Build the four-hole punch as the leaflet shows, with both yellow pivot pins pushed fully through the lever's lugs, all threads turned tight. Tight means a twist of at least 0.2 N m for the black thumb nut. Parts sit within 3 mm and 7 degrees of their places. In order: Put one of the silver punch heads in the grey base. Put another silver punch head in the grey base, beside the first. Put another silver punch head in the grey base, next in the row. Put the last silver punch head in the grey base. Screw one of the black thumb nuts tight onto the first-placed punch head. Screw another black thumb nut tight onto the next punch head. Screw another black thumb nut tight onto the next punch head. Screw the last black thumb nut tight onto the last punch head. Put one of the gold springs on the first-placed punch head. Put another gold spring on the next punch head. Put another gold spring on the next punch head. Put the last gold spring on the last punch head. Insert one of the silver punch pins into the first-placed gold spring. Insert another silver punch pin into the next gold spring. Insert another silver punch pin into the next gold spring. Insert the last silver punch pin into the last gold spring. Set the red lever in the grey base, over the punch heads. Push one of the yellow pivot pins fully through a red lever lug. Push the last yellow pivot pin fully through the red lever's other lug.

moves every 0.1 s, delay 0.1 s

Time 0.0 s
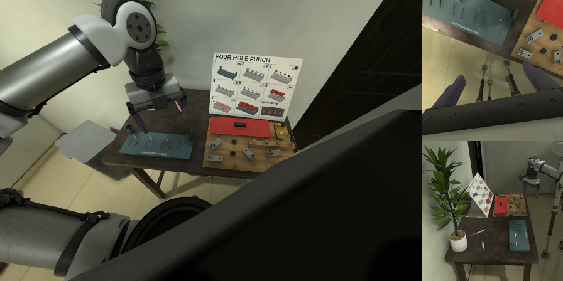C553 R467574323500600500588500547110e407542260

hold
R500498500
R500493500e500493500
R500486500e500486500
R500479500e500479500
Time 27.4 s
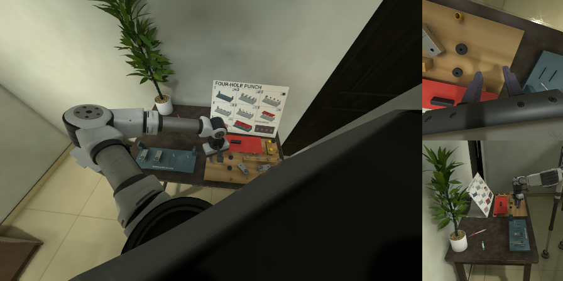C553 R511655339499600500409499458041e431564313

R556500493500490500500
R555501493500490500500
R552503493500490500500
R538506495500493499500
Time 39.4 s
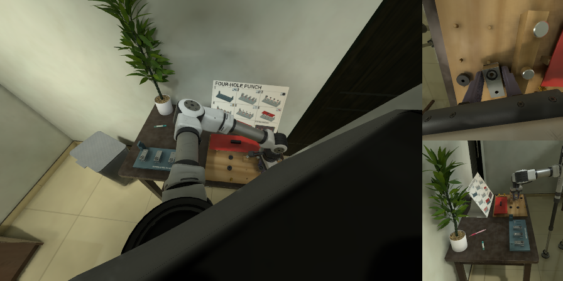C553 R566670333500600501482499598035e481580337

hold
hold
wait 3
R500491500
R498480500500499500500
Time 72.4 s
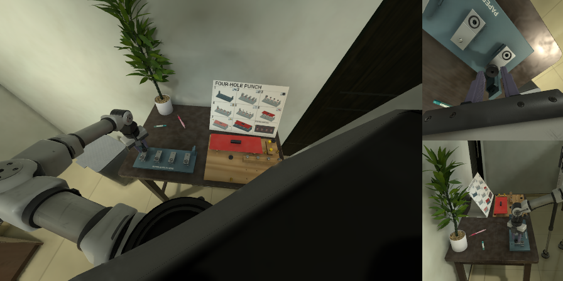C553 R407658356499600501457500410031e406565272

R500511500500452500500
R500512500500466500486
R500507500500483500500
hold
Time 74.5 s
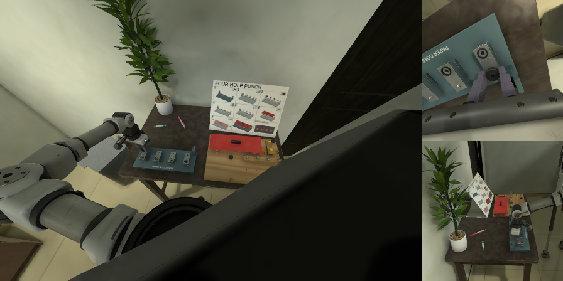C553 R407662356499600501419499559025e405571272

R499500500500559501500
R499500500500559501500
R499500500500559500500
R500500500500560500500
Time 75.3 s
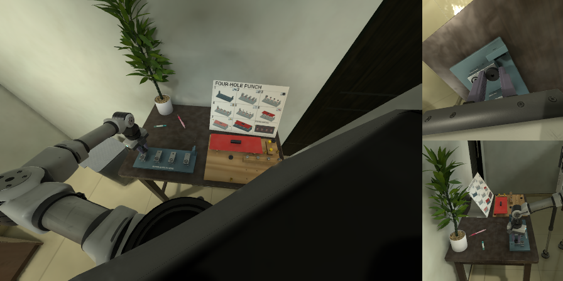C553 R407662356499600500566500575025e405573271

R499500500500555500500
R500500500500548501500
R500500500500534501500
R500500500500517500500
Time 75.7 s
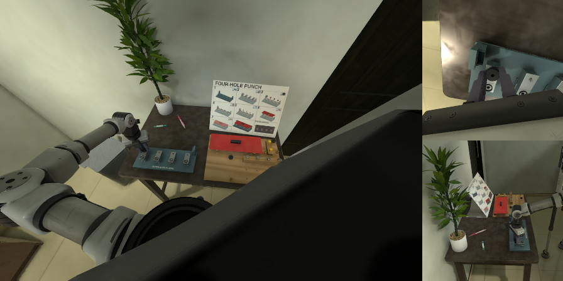C553 R407662356499600501597501523025e405573270

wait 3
R500500500500500500510
R500500500500500500506
hold
hold
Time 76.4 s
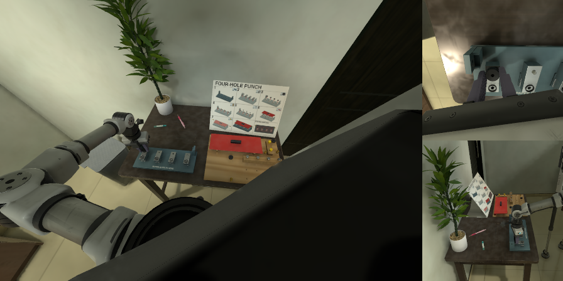C553 R407662356499600501599501514028e405573270

hold
hold
R500496500500491500500
R500488500500476500500
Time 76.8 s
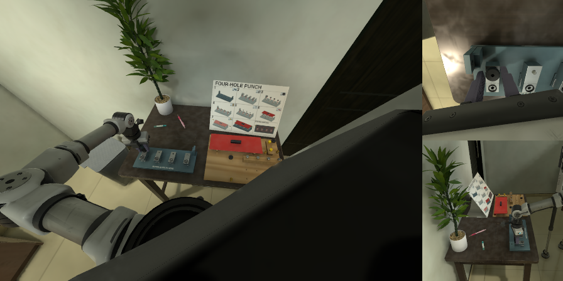C553 R407662356499600501598501518031e405573270

R499486500500461500500
R500492500500450500500
R500499500500444500500
R501500500500441500500
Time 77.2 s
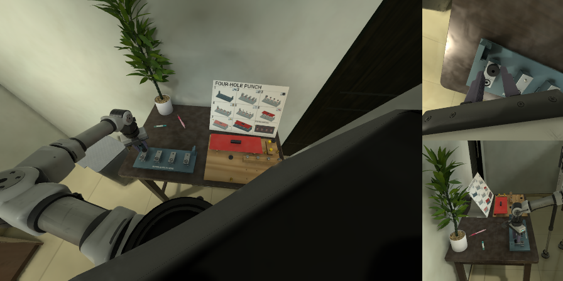C553 R407662356499600501575500566031e404574270

R500500500500441500500
R500500500501441500500
R500501500501441500500
R500500500500441499500
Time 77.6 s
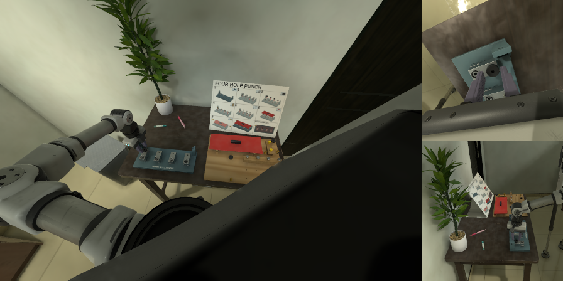C553 R407658356498600501491499600031e405569271

R500500500500441499500
R500500500500441500500
R501500500500441500500
R500500500500440500500
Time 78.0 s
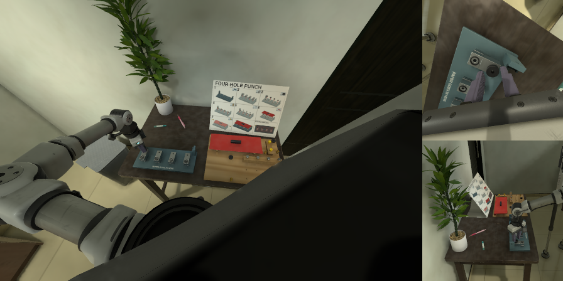C553 R407658356499600501421499561031e405567271

R500500500500440500500
R500500500501441500500
R500500500501441500500
R500500500500441500500e500499499
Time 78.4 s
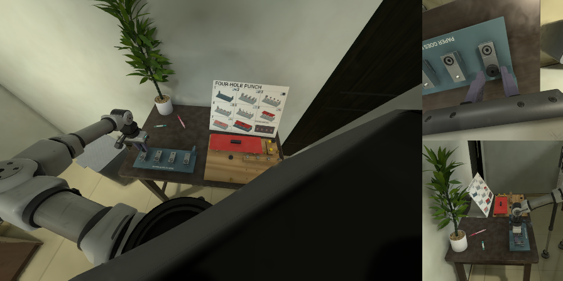C553 R407658356499600501400499492031e406565272

R500500500500441499500
R500500500500441499500
R499500500500441500500
R500500500500441500500
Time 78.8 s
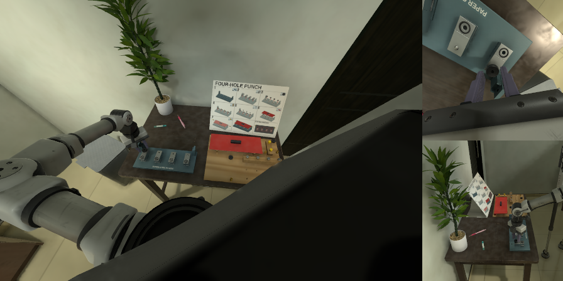C553 R407658356499600501447500415031e406564272

R500504500500445500500
R500511500500452500500
R500513500500466500486
R500508500500483500500
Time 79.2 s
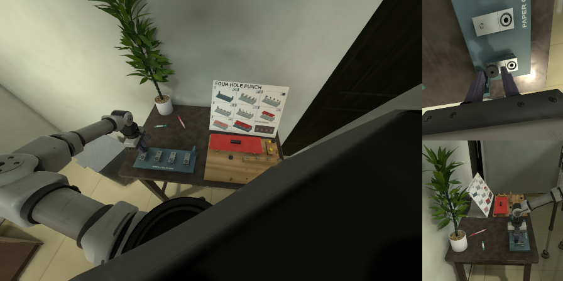C553 R407666356499600501510501401031e406568274

R500502500
hold
hold
hold
R500500500500508500500
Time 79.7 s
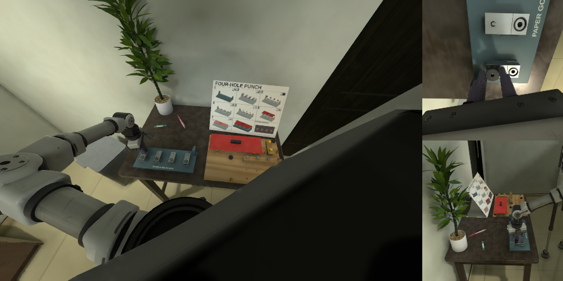C553 R407662356499600501515501401025e406564274

R500500500500523500500
R500500500500539500500
R500500500500550500500
R500500500500556500500
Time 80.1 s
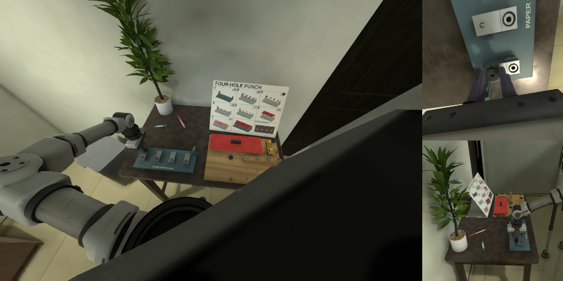C553 R407662357499600501468501405025e406565274

R500500500500559500500
R500500499500560501500
R500500499500560501500
R500500499500559500500
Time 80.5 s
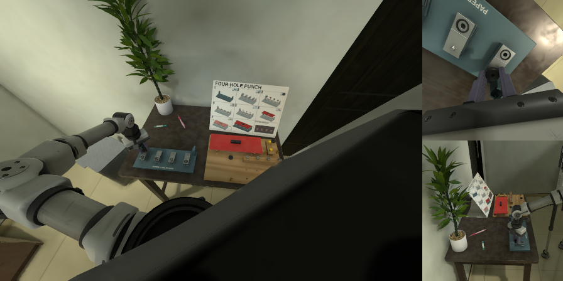C553 R407662357499600501408500460025e406568273

R500500499499559500500
R500500499499559501500
R500500499500559501500
R499499499500559501500
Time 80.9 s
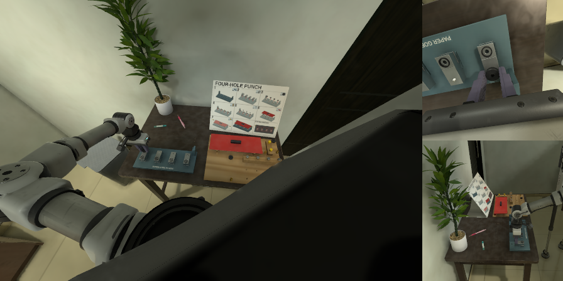C553 R407662356499600501409499540025e405569272

R499499499500560501500
R499499499500560501500
R499499500500559501500
R499499500500559501500
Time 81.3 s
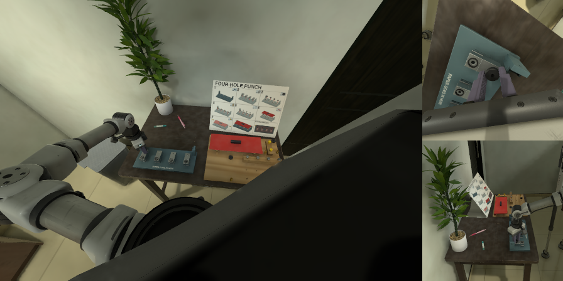C553 R407662356500600501469499595025e405571271

R499499500500559501500
R499499500500560501500
R499499500500559501500
R499499500500559501500
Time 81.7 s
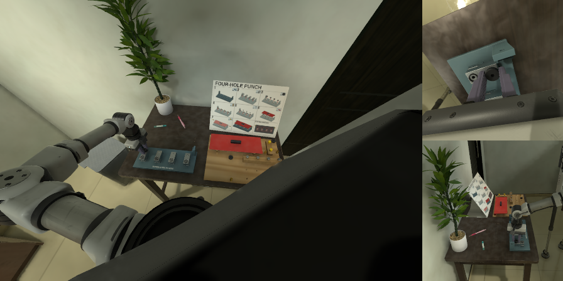C553 R407662356499600501549500587025e405572271

R499499500500559501500
R499499500500555501500
R499499500500548501500
R499499501500534501500
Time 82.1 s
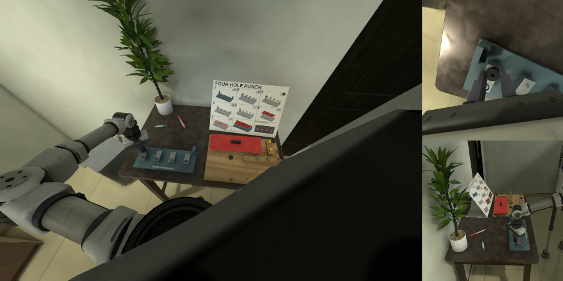C553 R407662356499600501596500529025e405573271

R499499501500517501500
hold
hold
R500500500500500500500
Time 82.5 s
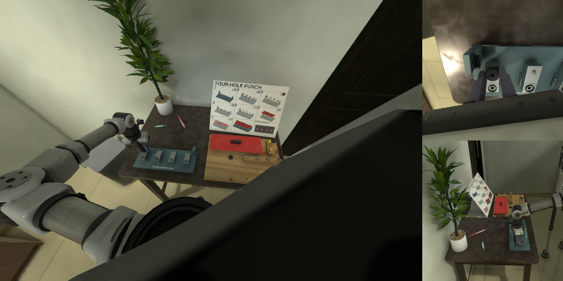C553 R407662356499600500599501514025e405573271

hold
hold
hold
R500500500500500500510
R500500500500500500506
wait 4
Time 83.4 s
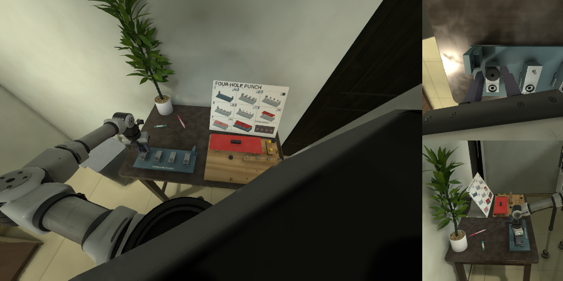C553 R407662356499600500599501514031e405573271

R500500500500498500500
R500493500500487500500
R500486500500472500500
R500486500500457500500
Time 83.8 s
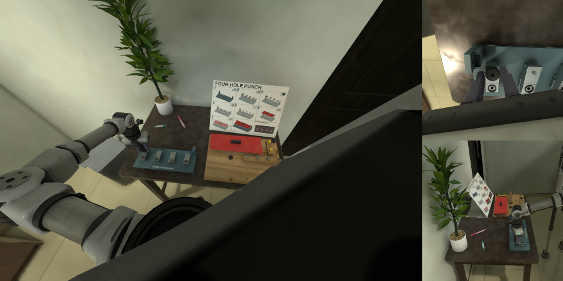C553 R407661356499600501597501525031e405571270

R500494500500447500500
R500499500500442500500
R500501500500441500500
R500500500500441500500
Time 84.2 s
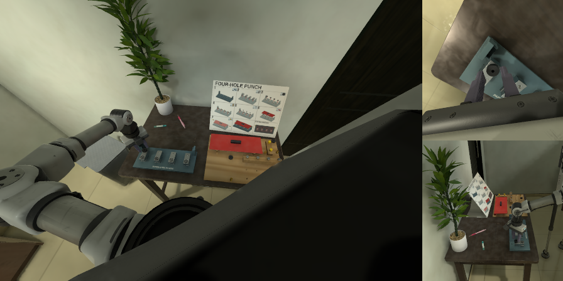C553 R407658356499600501545500589031e405569271

R500500500500441500500
R500500501501441500500
R500500500501441500500
R500500500500441499500
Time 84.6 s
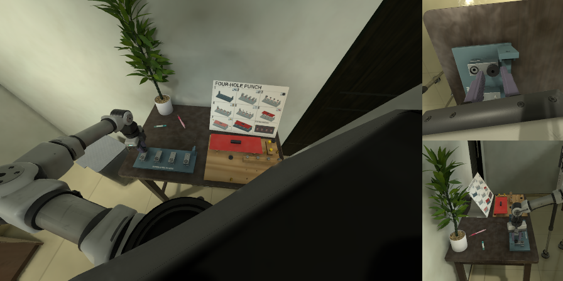C553 R407658356499600501475499597031e405567271

R500500500500441499500
R500500500500441500500
R501500500500441500500
R501500500500440500500
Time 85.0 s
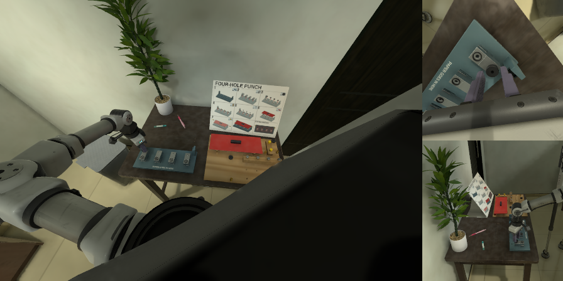C553 R407658356499600501407499537031e406565272

R500500500500440500500
R499500500500441500500
R500500500501441500500
R500500500500441500500
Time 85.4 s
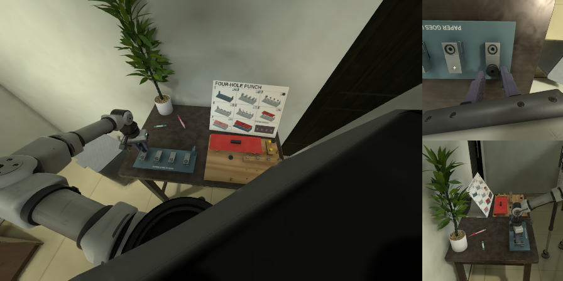C553 R407658356499600501410499456031e406563273

R500500500500441500500
R500500500500441500500
R501501500500441500500
R500506500500447500500
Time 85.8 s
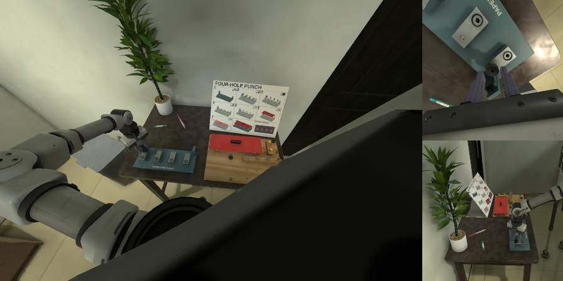C553 R407658356499600501462500408031e407560275

R500513500500455500486
R500513499500472500500
R500506500500488500500
hold
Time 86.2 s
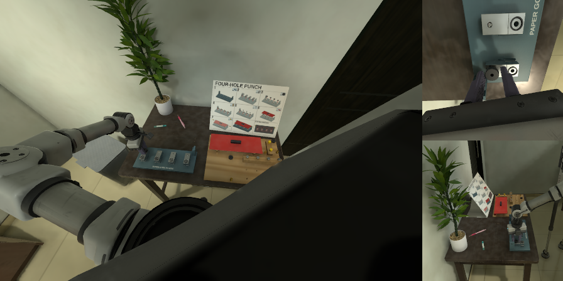C553 R407662356499600501514501401029e408560276

hold
hold
R500500500500501500500
R500500500500512500500
R500500500500527500500
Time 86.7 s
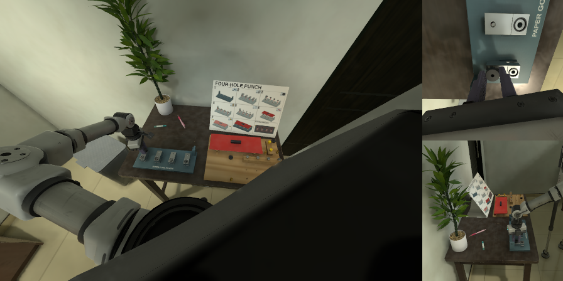C553 R407662356499600501509501400025e408561276

R500500500500543500500
R500500500500553500500
R500500500500558500500
R500500500500559500500
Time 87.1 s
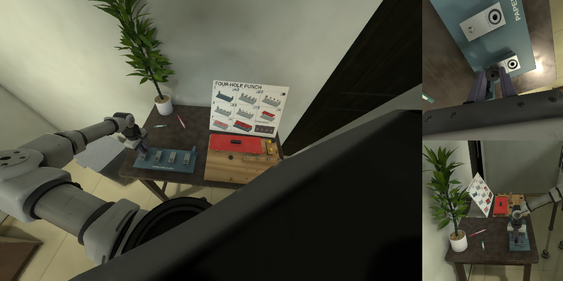C553 R407662356499600501453500412025e407563275

R500500500500559500500
R500500500500559500500
R500500500500560500500
R500500500500560500500
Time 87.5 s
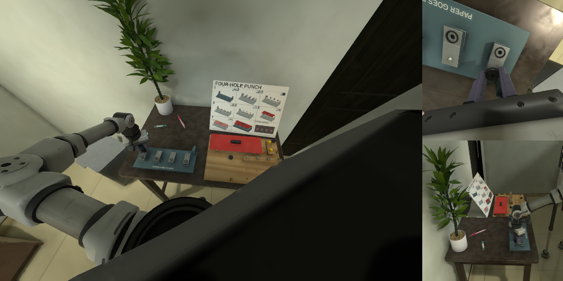C553 R407662356499600501403499475025e406566274

R500500500500559501500
R500500500500559501500
R500500500500559500500
R500500500500560500500
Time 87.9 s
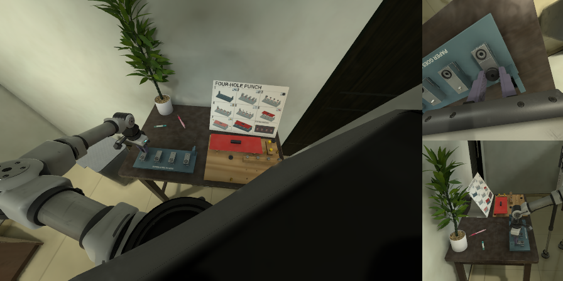C553 R407662356499600501417499555025e405568273

R500499500500560500500
R500499500500559500500
R500499500500559501500
R500499500500559501500
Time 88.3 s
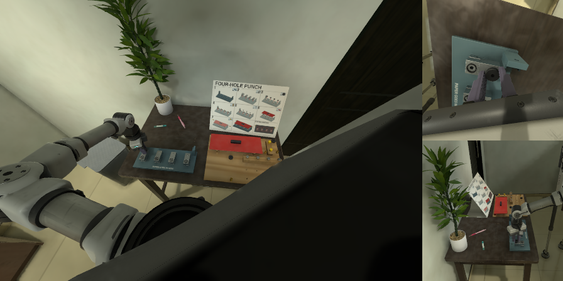C553 R407663356499600501495499600025e405570272

R500499500500560500500
R500499500500560500500
R499499500500559500500
R499499500500558500500
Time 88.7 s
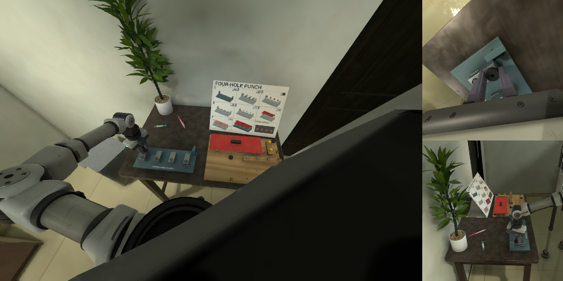C553 R407663356499600501563500578025e405571271

R500499500500553500500
R500499500500545500500
R500499500500528500500
R500499500500512500500
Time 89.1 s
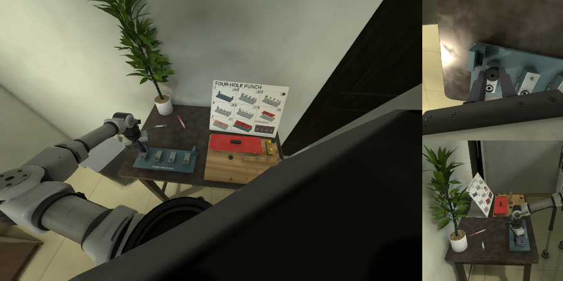C553 R407663356499600501598501520025e405572271

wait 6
R500498500
hold
hold
R500498500500500500510
R500498500500500500506
hold
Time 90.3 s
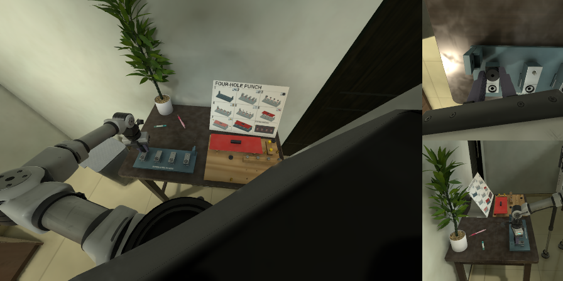C553 R407663356499600501599501515025e405572271

hold
hold
hold
R500498500500494500500
